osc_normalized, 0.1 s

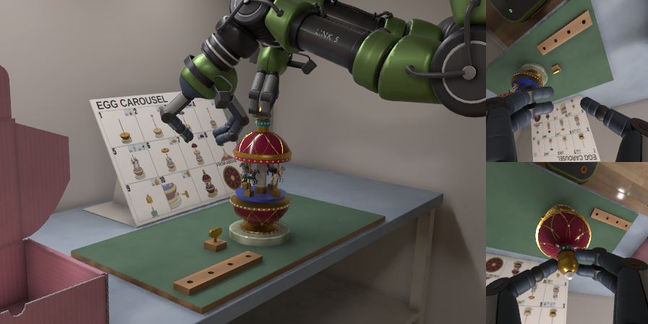R 519 31 257, 9 13 -99, -42 90 8, 20, tips 0 -20 129, 12 18 131, -12 18 131. L 487 232 241, 28 -20 -94, 58 82 0, 35, tips 0 27 129, 12 -26 131, -12 -25 130. Base. Camera -168 923 422, 62 -75 -22, -77 -64 3

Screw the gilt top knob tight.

[-0.001, 0.002, 0.001, 0.003, 0.002, 0.309, 0.59, 0.000, 0.000, 0.000, 0.000, 0.007, 0.000, 0.000, 0.006, 0.000, 0.000, 0.000, 0.000, 0.000, 0.000, 0.000, 0.45, 0.000, 0.000, 0.000, 0.000, 0.000, 0.000, 0.000, 0.000, 0.000, 0.000, 0.000, 0.000]
